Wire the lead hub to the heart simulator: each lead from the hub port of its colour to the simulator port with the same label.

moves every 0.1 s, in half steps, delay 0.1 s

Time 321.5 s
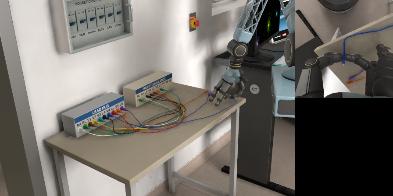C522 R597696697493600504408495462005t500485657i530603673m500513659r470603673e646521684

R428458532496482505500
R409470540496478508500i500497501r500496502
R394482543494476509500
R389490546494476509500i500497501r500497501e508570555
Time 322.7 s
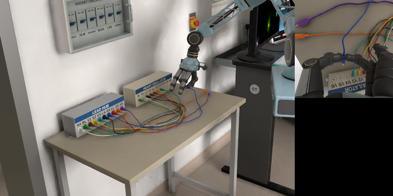C522 R536690724480597486437476426004t500485657i530595676m500513659r470595676e643562709

R428518539497486507500
R443518534501490504500e460558515
R459516528e470540508
R471512522501498502500
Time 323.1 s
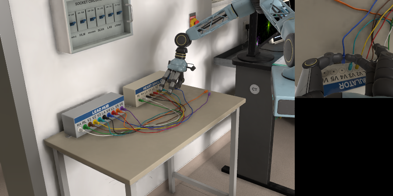C522 R523693731478596482445473421004t500485657i530595676m500513659r470595676e636573712

R483508514
R491502508
hold
R498500501
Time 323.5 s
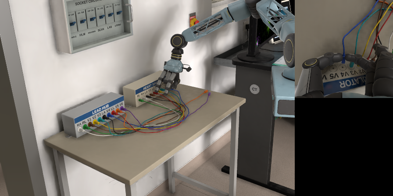C522 R519695734478596482447472420004t500485657i530595676m500513659r470595676e632577713

hold
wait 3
R498498501
R495496503500502500500
R492498506
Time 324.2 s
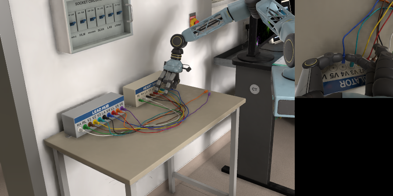C522 R518695734478596482446473420004t500485657i530595676m500513659r470595676e631577713

R492500506
R492500506
R490498507
R488500508
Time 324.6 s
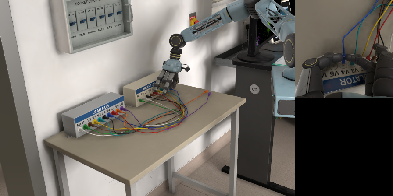C522 R517694735478596482446473421004t500485657i530595676m500513659r470595676e630577713

R488500508
R488500508
hold
hold
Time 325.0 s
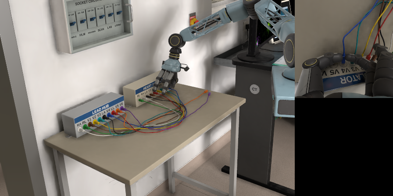C522 R516694736478596482446472420004t500485657i530595676m500513659r470596676e629578713

Rt500511494m500481489r500499500
R493498504t500505497m500491495
R497500502t500499500m500499500r500501500
R502500499m500501500r500501500
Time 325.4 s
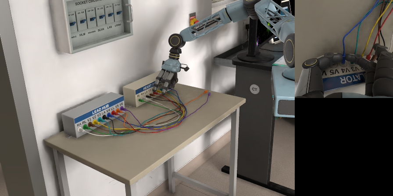C522 R516694736477596482446473420005t500484657i530595676m500513660r470595676e629578713

R501500497t500499500
R502500496t500499500
R504502488t500498500m500501500
R508502483500500500500
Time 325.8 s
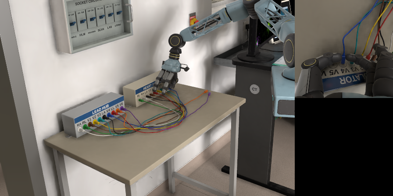C522 R516695735478596482446473421009t500482657i530595676m500515660r470596676e629577712

R508500483502498503500m500500499
R508498490504496507500t500502501i500530481m500498500r500529481
Rt500505501m500495500
hold
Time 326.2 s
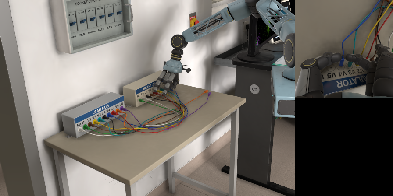C522 R517695733475595484448473419007t500483658i530616664m500513660r470617664e632576712

Rt500505500m500495500
Rt500499500m500495500
R497496502t500501499i500500499m500498499r500500499
R493494504t500504497i500496503m500493496r500496503
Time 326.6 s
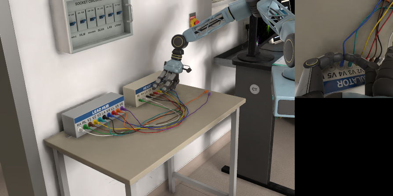C522 R517695733475595484448472419000t500485658i530625657m500509660r470624657e633576712

R491496508i500493506m500495497r500492506
R487498513t500505498i500492506m500494497r500492506
R481498518t500504498i500492506m500496498r500492506
R476498518i500492506r500492506
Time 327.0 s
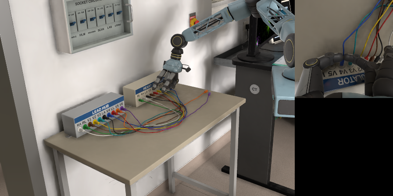C522 R516694734475595483448472419000t500486658i530617663m500508659r470617663e632576712

R478496517t500504498i500492505m500494497r500493505
R478494517502498503500i500492505m500493497r500493505
R485494510t500505498i500493504r500493504
R494496502m500492496e506500501
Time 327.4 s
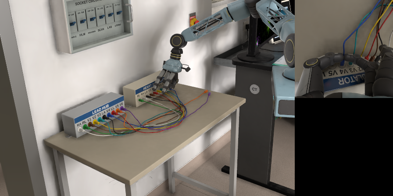C522 R516694735476595483448472419000t500487657i530608669m500509659r470608669e631577712

R497500499t500506497i500496502m500491496r500496502e506502501
R499500498t500507496i500496502m500490494r500497502e504506502
Ri500496503m500489494r500496502
Rt500508496i500496503r500496502
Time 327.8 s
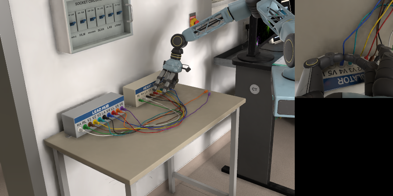C522 R516694734475595484448473419000t500487658i530603672m500508659r470603672e632576712

Rt500508495i500496503m500488493r500495502
Rt500509495i500495502r500496502
Rr500496502
Rt500507496i500501499m500490494r500500501
R501500497t500502497i500513493m500498497r500511494
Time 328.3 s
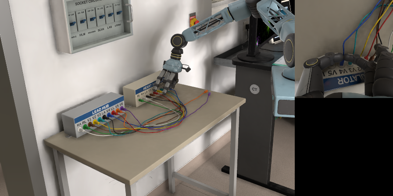C522 R516694734475595484448473419000t500487658i530597675m500508659r470597675e632577713

R502494496t500495500i500517490m500507500r500520488
R507488496t500493501i500521487m500510501r500521486
R514476495500504500500t500493501i500517487m500511502r500516489
R522468490501512497500t500495500i500512491m500506501r500511492
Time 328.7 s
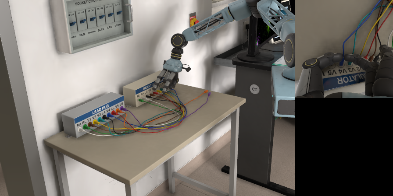C522 R517693734475595484449472419005t500483658i530613666m500512659r470614665e633576712

R535466484499526496500t500498499
R548468478499546491500
R560474479498560489500
R563478479498566489500r500502498e508398458
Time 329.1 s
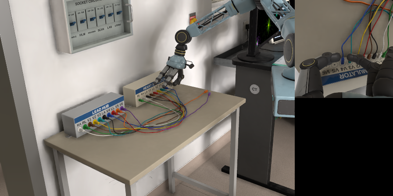C522 R523687731475596488434474429015t500479658i530625657m500518660r470623658e637564709

R565486482498566489500e503408457
R568490486498564489500e490412453
R567494489499564488500e479416451
R568496493499566488500
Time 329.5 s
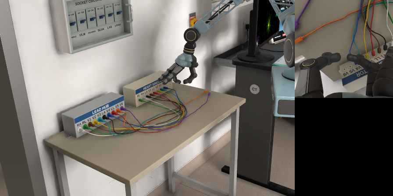C522 R537684728479598498408479467015t500479657i530625657m500518660r470623659e637544700

R568500500499566488500
R568502507498566489500
R567504513499564488500
R566504519499566488500e469470472
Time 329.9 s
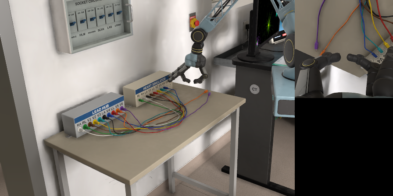C522 R551684728487599506402486512015t500479657i530625657m500518660r470623659e631530691

R561506522499562488500e472480480
R559508523498558489500
R551506521499542491500
R539502512499524496500
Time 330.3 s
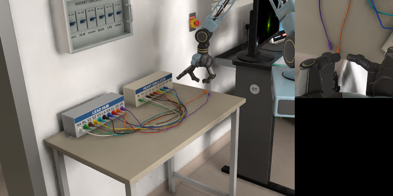C522 R565685733498600509418494557015t500479657i530625657m500518660r470623659e626525686

R525500505501508497500
R513500501
hold
hold
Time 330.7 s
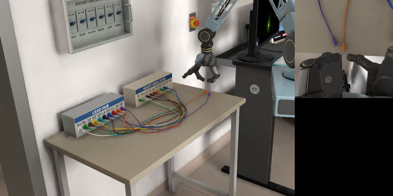C522 R570685734500600509422495562015t500479657i530625657m500518660r470623659e626524686

hold
R496522501498500497500
R491542501493498493500
R489554502492498491500
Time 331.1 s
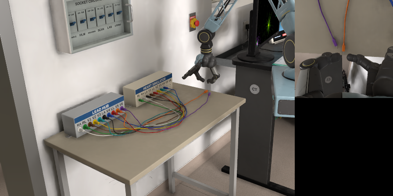C522 R569687734502600508421497562015t500479657i530625657m500518660r470623659e625525686

R494548502493498490500
R497540499
R496534498e490528517
R500526500500500500500e499520513
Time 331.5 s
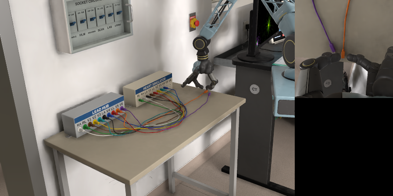C522 R568697734507600504420503561015t500479657i530625657m500518660r470623659e620534692

R500518500e498514508
R495508503e495506503
R491502504
R487500509501500502500t500500501
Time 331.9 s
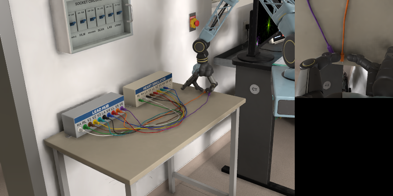C522 R567700735507600503420504561015t500479657i530625657m500518660r470623659e619537694

R483500514502500503500
R480500516504500507500
R478500515506500508500
R480500513507500510500
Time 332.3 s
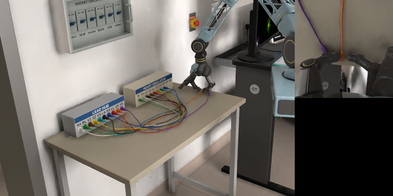C522 R564700737504600505420500561016t500479658i530625657m500518660r470623659e618538694

R485502510506500508500
R498506504
R505510497
R507508496
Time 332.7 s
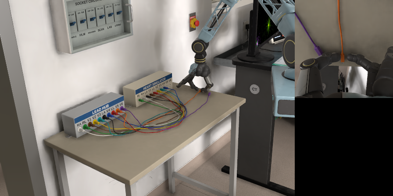C522 R562701739500600508421495561015t500479658i530625657m500518660r470623659e618539694

R503504498
hold
Rt500501500m500498500r500502498
Rt500504500m500495500
hold
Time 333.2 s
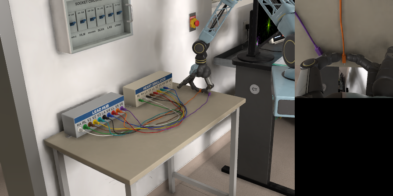C522 R562702738500600508421495561015t500480658i530625657m500518660r470623659e618539694

Rt500504500m500495500
Rt500499501m500499500
Rt500500499i500499501m500496498r500502498
Rt500503498i500495504m500493496r500498501
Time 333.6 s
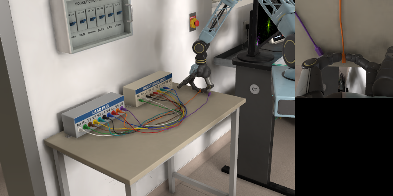C522 R562702738500600508421495561008t500483658i530625657m500514661r470622660e618539694

Rt500505497i500492507m500491494r500494505
Ri500492506m500492495r500492506
Rt500506498i500492506m500492496r500494505
Ri500492506r500495503
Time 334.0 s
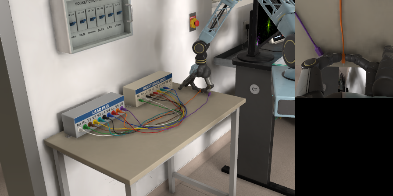C522 R562702738500600508421495561006t500483657i530615664m500512659r470611668e618539694

Ri500492505r500498501
Ri500492505r500498501
Ri500492505r500494503
R502498499t500508495i500492505m500486492r500495503
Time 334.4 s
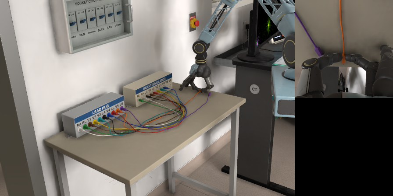C522 R562702739499600508421494561006t500484657i530611668m500513659r470608670e618538694

R502490499t500512493i500492505m500480488r500495503
R499478498500494500500i500492505r500494503
R497462499500484500500t500513493i500492504m500479488
R491452497499468503500i500494503r500496502
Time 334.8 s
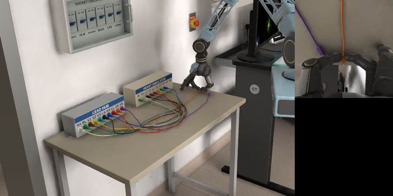C522 R562699738499600509419494558005t500484657i530603672m500512659r470602673e619537694

R484448494500452507500i500495502r500496502e567488503
R474454491499440510500i500495502m500479487r500496502e577502513
R463464491498436511500e569518521
R452476489498434511500e557532527
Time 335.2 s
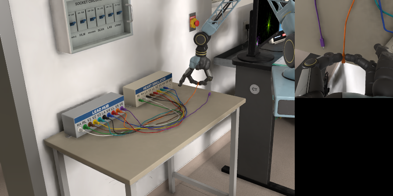C522 R557688737490599506403489522004t500484657i530596675m500512660r470597676e633535695

R447488490498434511500
R447496490498436511500r500498500
R445502494498436511500
R443508495498436511500
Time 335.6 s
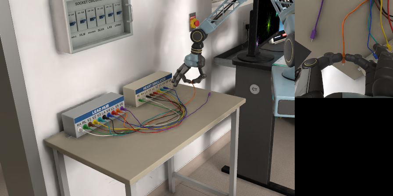C522 R546687734482598498404482477004t500484657i530595676m500512660r470594676e640545701

R444512499498436511500e521586541
R445514501498436511500e512592540
R446518505499436510500e501598538
R446520512499442510500e487590531
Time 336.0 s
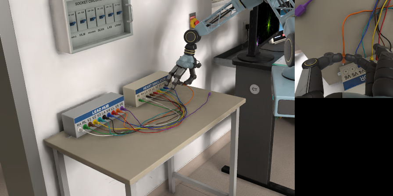C522 R535690734479597487425476438004t500484657i530595676m500512660r470594676e643563709

R447522519498452508500e474584525
R454522521499468506500
R465518519
R477512516501496502500
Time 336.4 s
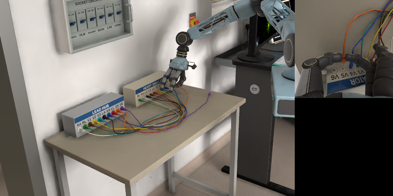C522 R526693738479596481443472423004t500484657i530595676m500512660r470594676e638575713

R485504510
hold
R497498502
hold
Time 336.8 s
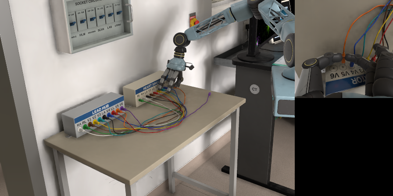C522 R523694740478596481444472422004t500484657i530595676m500512660r470594676e635578713

hold
hold
hold
R498500501
R498500504501500502500
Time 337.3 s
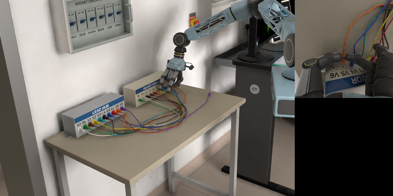C522 R523694740478596481444472422004t500484657i530595676m500512660r470594676e635578713

R494500506501498502500
R493500507
R490500507
R490500507
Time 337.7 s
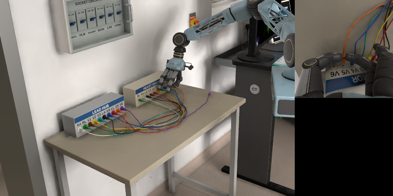C522 R522695741478596481445472422004t500484657i530595676m500512660r470594676e634579713

R490498507
R490500507
R490500509
R490500509
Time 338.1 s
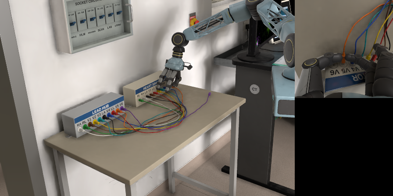C522 R521694742478596481445472421004t500484657i530595676m500512660r470594676e633580713

hold
hold
R492498506t500508496m500486493
R493498504t500501499m500497499
R497498502t500499500m500500501
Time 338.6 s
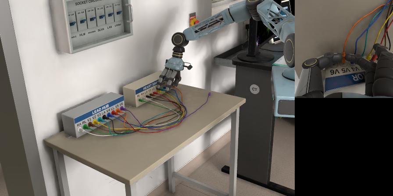C522 R521694742477596482446472420005t500484657i530595676m500512660r470594676e633580713

R499500498m500501500
R501500497t500499500
R502500496t500499500m500500499
R503502491t500496500i500502499m500503499r500503499
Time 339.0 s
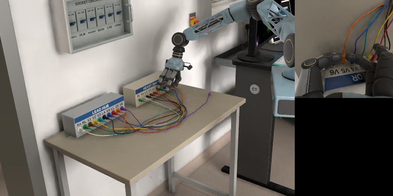C522 R521694742477596482446472421009t500482657i530595676m500515660r470594676e633579713

R506502484500502500500t500498500m500501499r500504498
R509502484504498502500r500503499
R511500488507494507500t500502500i500529482m500498500r500529481
R507502493504494507500t500505501m500496501r500528482
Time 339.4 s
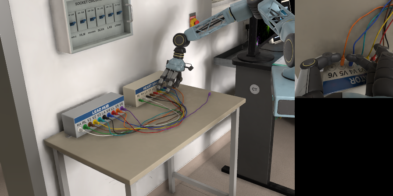C522 R522695739477596483446473420012t500480657i530597675m500516660r470598675e634578713

hold
Rt500505500m500495500
R498498501t500504500m500494500
R497494502t500501500m500494500
